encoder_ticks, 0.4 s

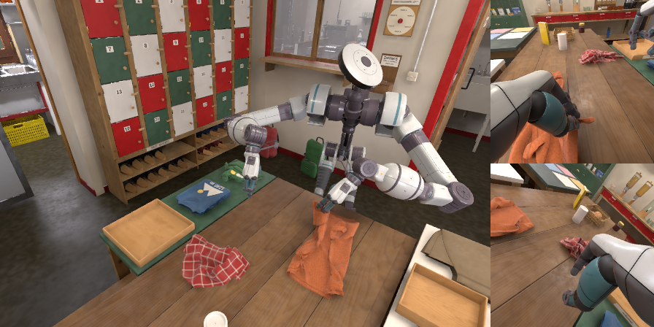R joints 82 65 -41 115 59 -77 34, 727 -343 175, 0 -1 -100, 99 12 0, 21, tips 21 29 153, 22 87 155, 9 54 93. L joints 82 40 -58 128 42 -73 77, 626 -40 110, -7 -47 -88, -99 13 1, 0, tips 21 -47 154, 31 -63 155, 6 -62 153. Torso joints 350. Base. Camera 1667 4 902, -80 -32 -51, -38 92 2
2985,2783,1587,3362,2717,1172,2440,21,21,29,153,22,87,155,9,54,93,2979,2502,1386,3506,2521,1221,2921,0,21,-47,154,31,-63,155,6,-62,153,350,0,0,2048

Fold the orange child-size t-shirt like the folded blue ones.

2984,2784,1587,3362,2717,1174,2440,21,21,29,153,22,86,155,8,54,93,3047,2363,1299,3468,2446,1070,2950,0,26,-85,136,28,-38,142,7,-54,148,350,0,0,2048
